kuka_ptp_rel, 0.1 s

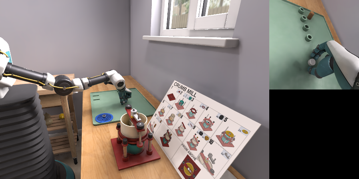R joints 58 -5 44 19 -68 -39, 695 -111 20, 0 0 -100, 77 64 0, 30, tips 15 24 125, 24 69 125, 6 69 126, -10 40 66, -22 39 60. Torso joints 308. Base. Camera 298 -992 490, 45 82 -36, 88 -48 1

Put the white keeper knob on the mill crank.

GRIP(15.5)
SET_middle({middle_x 0.0, middle_y 4.0, middle_z 0.1})
